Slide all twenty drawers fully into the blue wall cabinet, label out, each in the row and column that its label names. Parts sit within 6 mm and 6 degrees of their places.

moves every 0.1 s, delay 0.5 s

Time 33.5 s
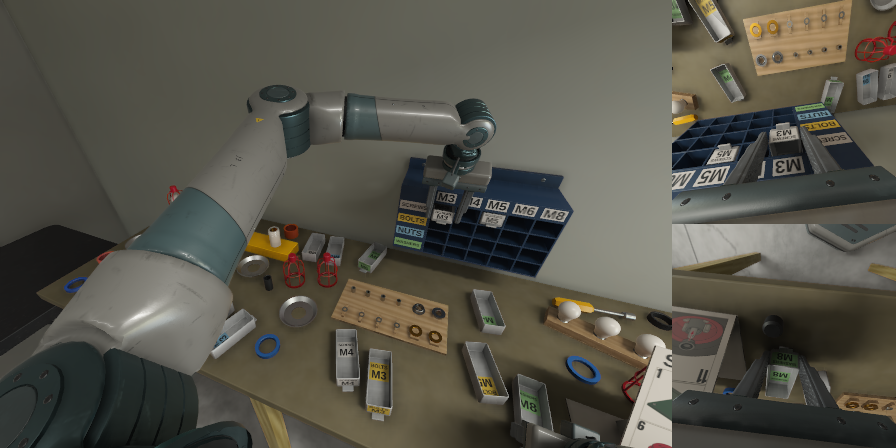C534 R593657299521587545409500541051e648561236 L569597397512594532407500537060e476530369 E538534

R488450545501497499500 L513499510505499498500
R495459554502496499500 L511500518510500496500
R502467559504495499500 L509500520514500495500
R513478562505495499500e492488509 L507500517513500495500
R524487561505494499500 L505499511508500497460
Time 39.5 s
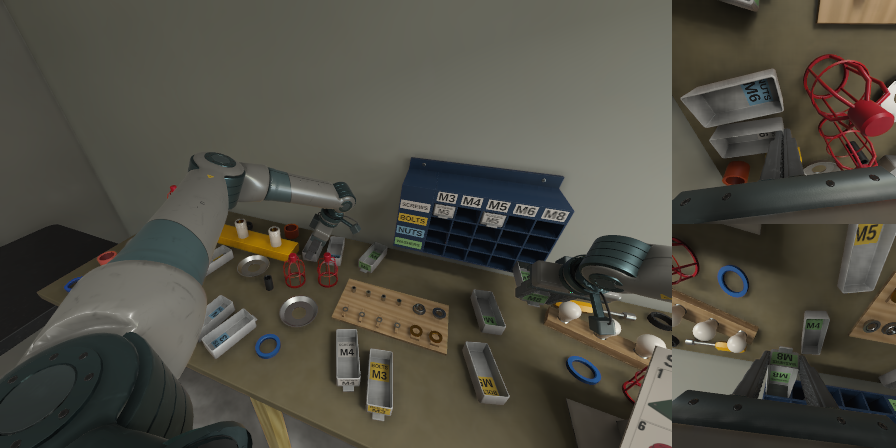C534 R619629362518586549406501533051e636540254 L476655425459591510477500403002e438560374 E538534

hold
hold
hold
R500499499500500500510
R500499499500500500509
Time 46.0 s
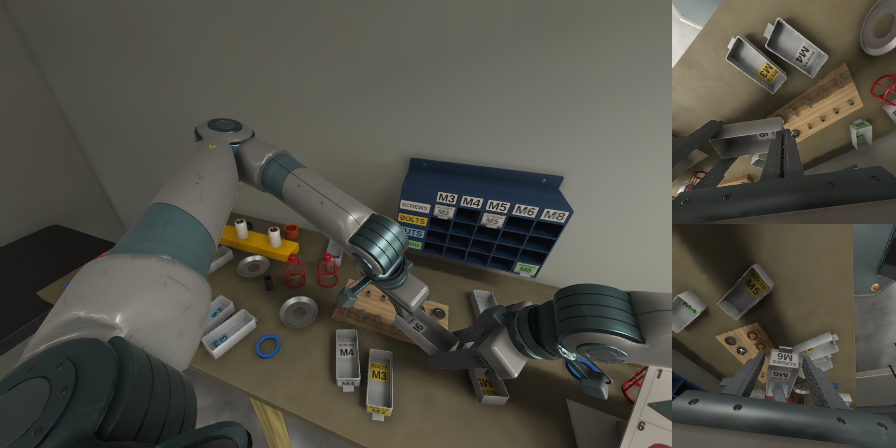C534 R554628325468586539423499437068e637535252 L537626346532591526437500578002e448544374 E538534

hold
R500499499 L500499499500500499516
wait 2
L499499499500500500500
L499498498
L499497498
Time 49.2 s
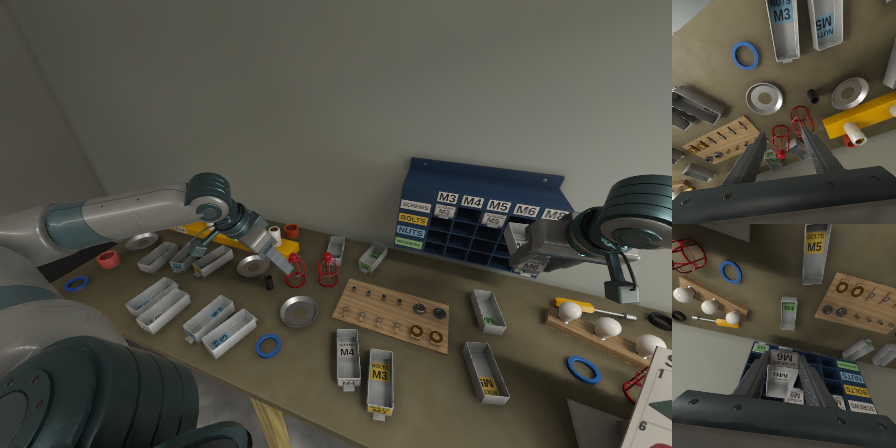C534 R603598357516581556404500527051e635521248 L457621378530589534424501565064e362571318 E538534

L419516487501492500500e493515433
L420517482501492500500e497514435
L421518477502492500500e501513435
L425520472502493500500e504512436
L430521468502493500500e508513441
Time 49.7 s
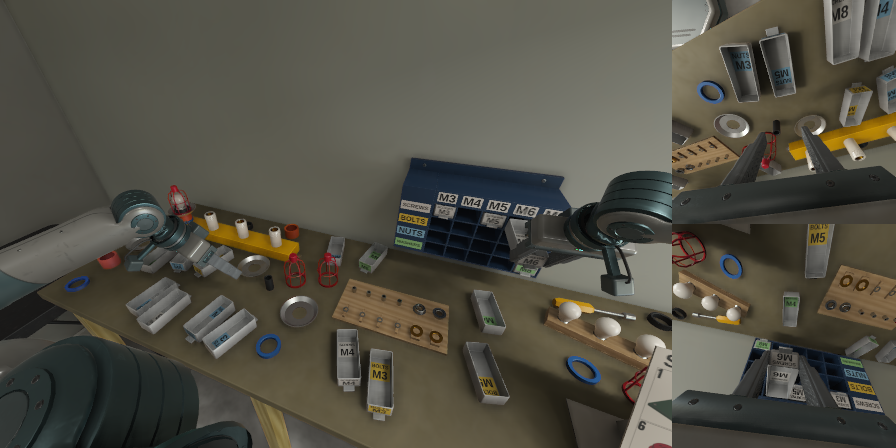C534 R604598359516581557404500527051e634521249 L427627379528588539418501557064e354581292 E538534

L440522467501494500500e509511449
L453522469e507503457
L468520475500497500500e502487469
L482517483e498478481
L491511490e496477490
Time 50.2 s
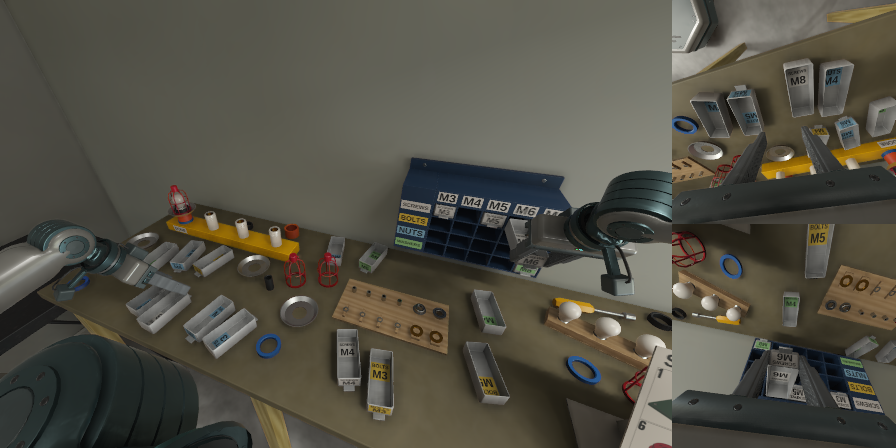C534 R604598359516581557404500527051e634521249 L394635371524587543412501548064e353587264 E538534

L496506495
L499502497
hold
hold
hold
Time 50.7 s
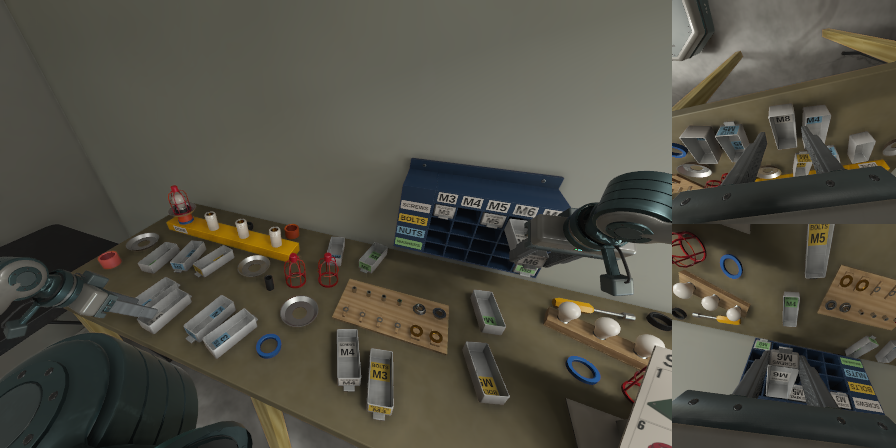C534 R604598359516581557404500527051e634522250 L378644361522586545410501543064e355585246 E538534

hold
hold
L501498498
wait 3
R501500499 L500507498501500501500
R502500501 L500516498e500500501
R504501502 L500525498e499496503
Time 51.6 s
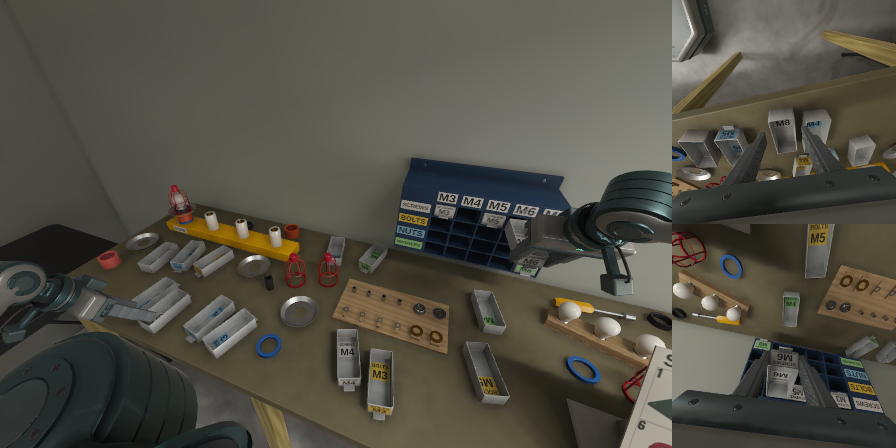C534 R604598359516581557404500527051e634521250 L377645360522587545410501543064e355583245 E538534

R505501503 L500529499e497491506
R505502503 L500526499e496489507
R505502503501501501500 L500519498e496488507
R504500505500501501500 L500511498e496487507
R503497507498503501500 L500504499500500500476e496486506
R502494513494505502500 Le496485506
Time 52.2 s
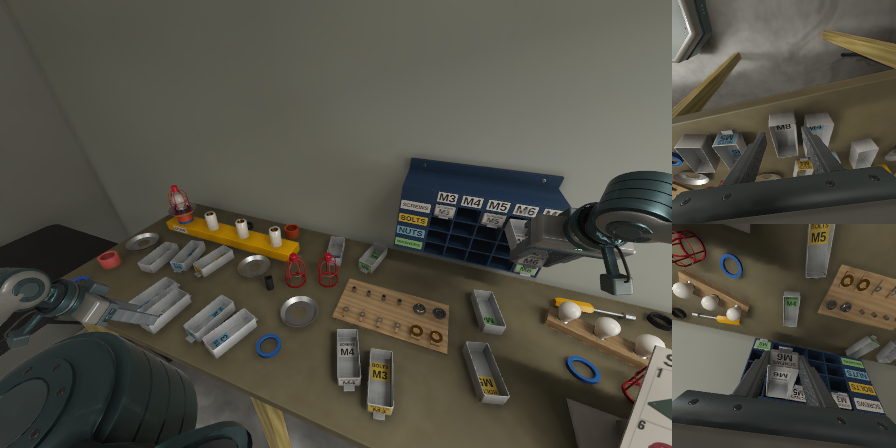C534 R604599360516581556404500527051e634522250 L377649360522586545410500543064e355583245 E538534

R501491519492508502500
R504491528493507502500 Le498491504
R509493535495505502500
R513495539
R514497538
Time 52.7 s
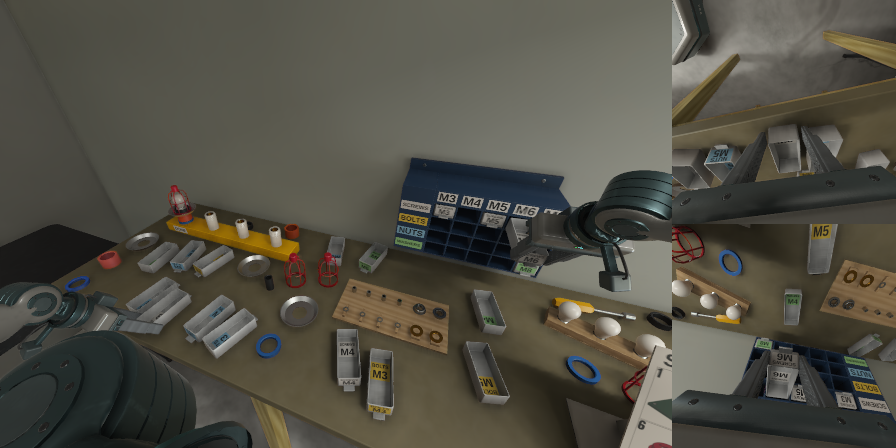C534 R606599362516581556404499528051e634523251 L377657360522586546410500543054e353578247 E538534

R511498530
R508499520
R504499510
hold
hold
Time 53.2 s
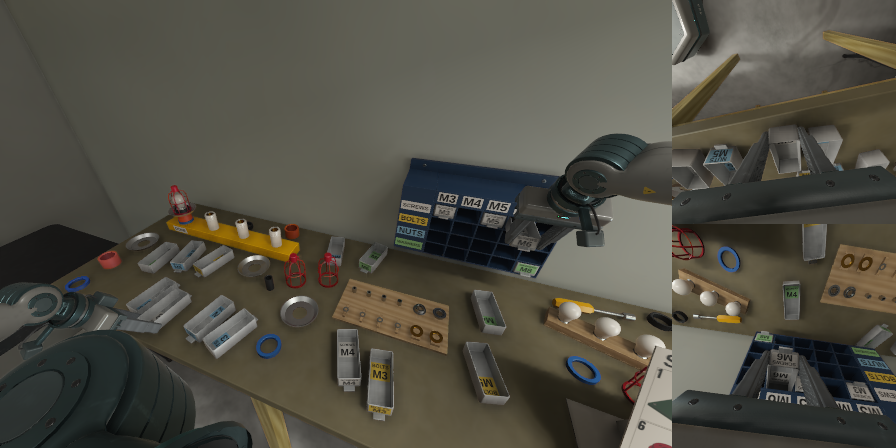C534 R608597374517587546406500535051e625524263 L377657360521586546410500543051e353574248 E538534

hold
R500499499500500500510
R500499499500500500509
hold
hold
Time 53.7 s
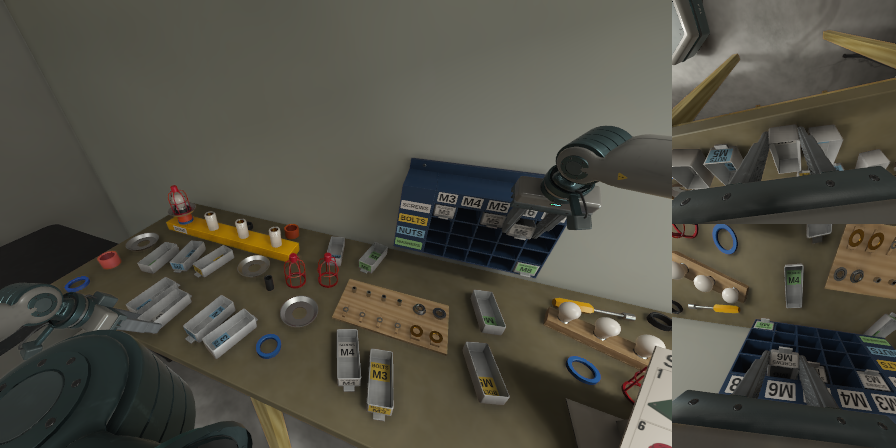C534 R611597383517587547407499536051e621528269 L377657360522586546410500543051e352574248 E538534

R500499497 L500498498
R497499491 L500493499e497485504
R494499485 L499484501e495469511
R492498480 L501468508e493450518
R491498481e506495493 L504454515500501500500e495451522
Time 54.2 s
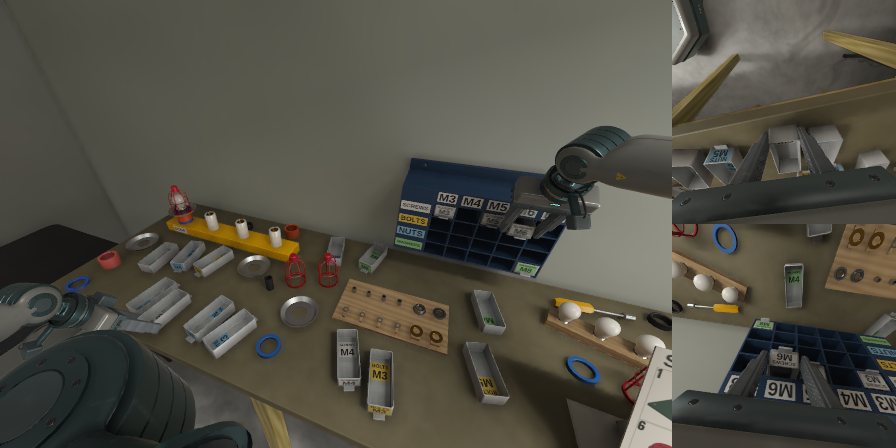C534 R611597383517587547407500536060e621528269 L377657360522586546410500543051e352574248 E538534

R488499488e499491497 L513444527500506500500e495461529
R485500497e493494505 L521441536500512500500e496477537
R489500508e491496506 L530447541500524500500e497493548
R496500515e487506516 L537456541500536500500e497505558
R504499520 L543466537501545499500
R507499520 L548474532501550499500
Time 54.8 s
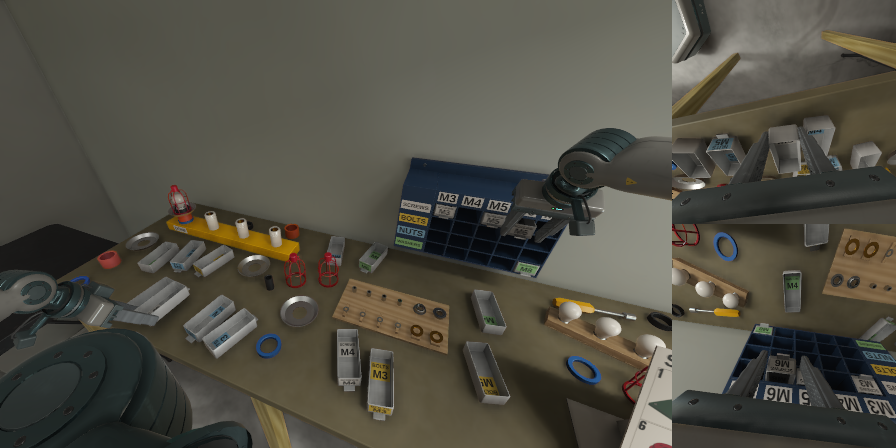C534 R609596378518586547407500536060e624526266 L377649362521587545410500543051e351561252 E538534

R507499516 L553480527501551499500
R505499510501500499508 L558485523501552500500
R501499501 L563490519501552500500
R496499490 L569493515501551500500
R488499475500500500500 L574495511501550500500
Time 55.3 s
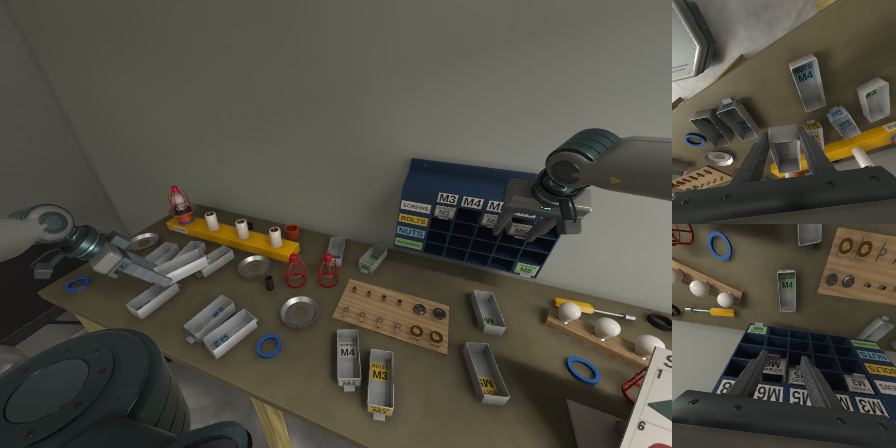C534 R606597381518587547407500536060e620526269 L389629378536587534431500573051e350557272 E538534

R479500462500498500500 L578497506501547500500
R468501450500492500500 L580499501500543500500
R459503442500485500500 L581501496500539500500
R452505438500478501500 L581503491500535500500
R448507437499473501500e524494468 L580504486501530500500
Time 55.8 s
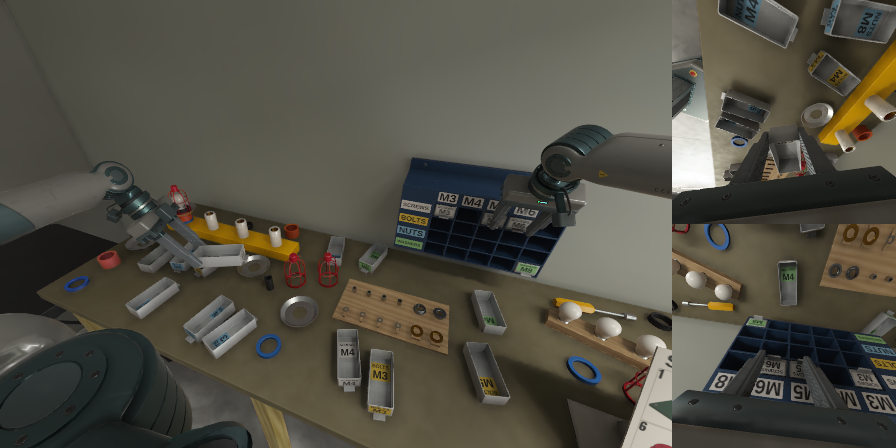C534 R607597385518586547407500536068e618528271 L413623388550586501499500600051e356560305 E538534

R446508438499468501500e522498471 L579505481501524500500
R443509439499465500500 L579504478500518499500
R441512440499463501500 L578505473500512499500e541500537
R441514441499462501500 L577505469e539500533
R444517444499462501500 L576505465e538499529
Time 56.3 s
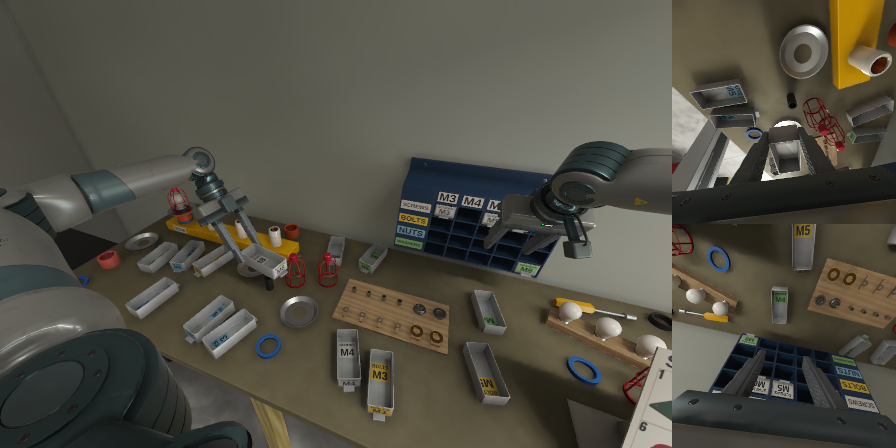C534 R594598366512586550403501523068e627521259 L446623389541586471558500582051e373560336 E538534

R449520449500463500500 L575505462
R458523459500469501500 L574504460
R468524470500477501500 L573504458
R481521481499486501500 L572502456e551501527
R490517490 L571501455e553499525
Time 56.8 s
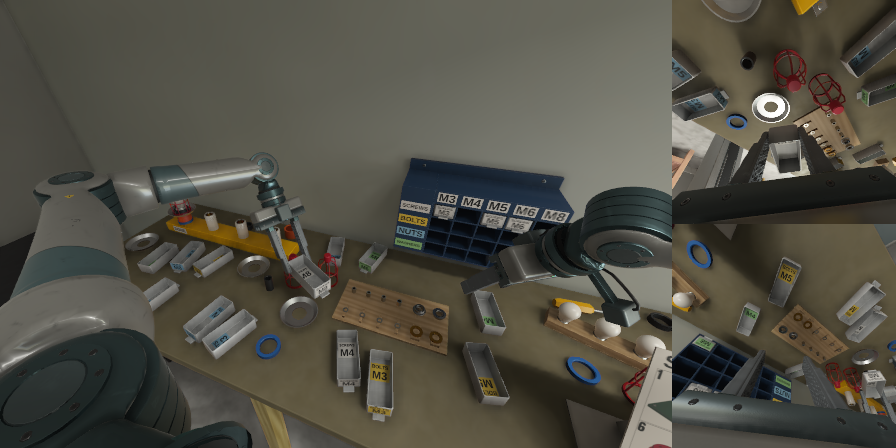C534 R571603341488586549403501475068e635522248 L478627380532587462577500564051e391561353 E538534

R496510495 L567498453
L562496454
L552495458
R500499498 L542495465
L530496475e532498509
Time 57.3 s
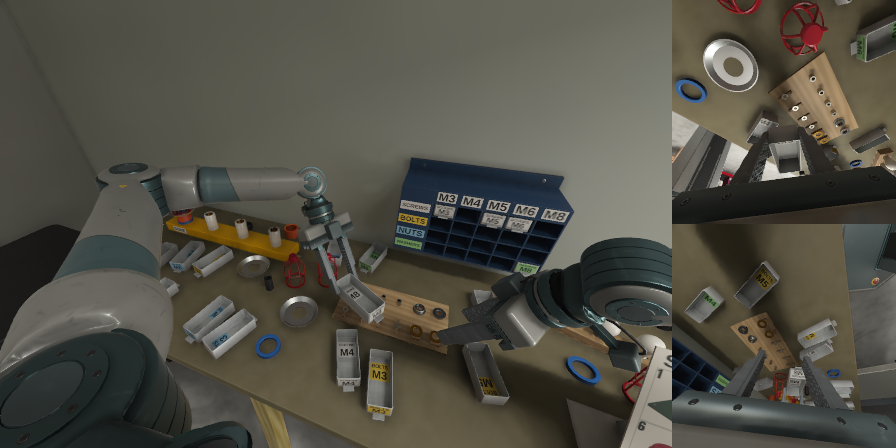C534 R554613325469586539422500438068e639531247 L512629362532587462577500564051e412561366 E538534

L520496483e523497506
L510497490
hold
L501499497
hold
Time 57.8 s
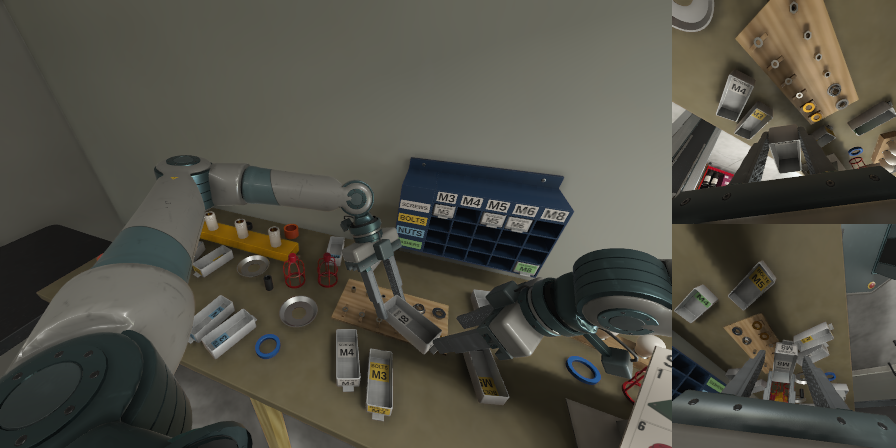C534 R553615325468587539422500437068e638532248 L534628347532587462577500564051e427560372 E538534

hold
L500499499500501500500
R500501499
R500508499501500500500
R501517499e501511504
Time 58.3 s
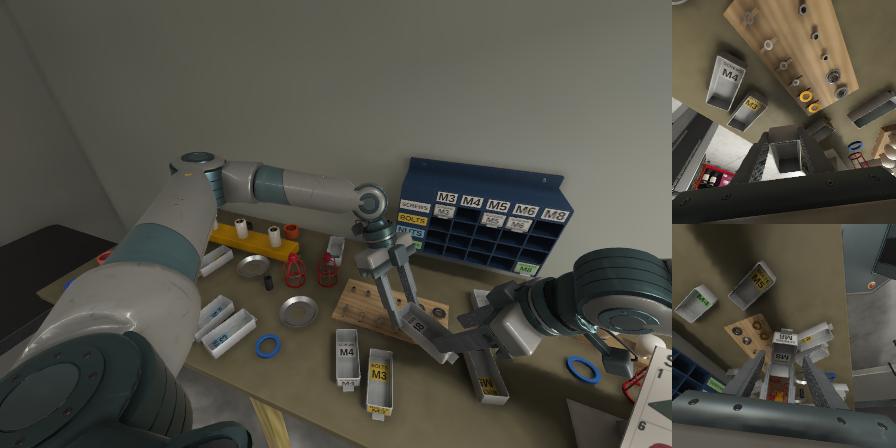C534 R553614325468587539422500437068e638531248 L539627343532586462577499564051e433559373 E538534

R501526498501499500500
R501530498
R500527498
R500520498
R500511498
R500505499
